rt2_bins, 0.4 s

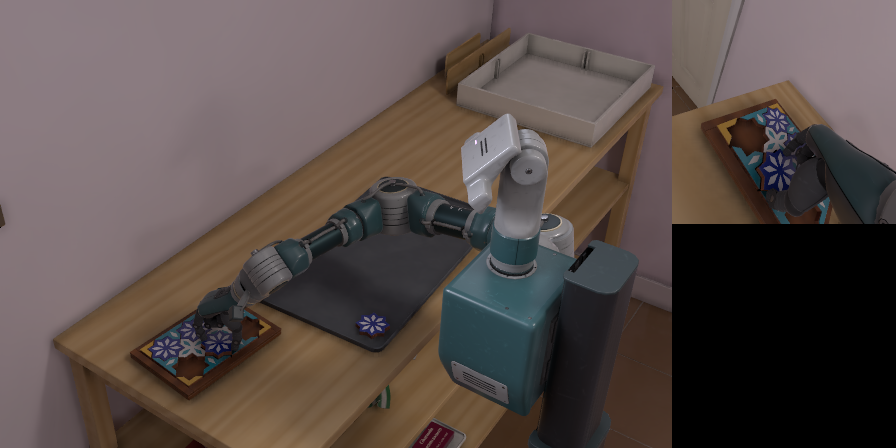R 574 164 880, 2 0 -100, 96 29 2, 34, tips 15 13 124, 15 80 125, 6 45 62, -10 43 56, -22 42 51. Base. Camera -396 1088 2091, 48 -66 -58, -81 -59 0

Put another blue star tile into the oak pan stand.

0 128 128 128 128 128 128 154 128 119 129 127 137 129 128 128 128 128 128 128 128 128 128 128 128 128
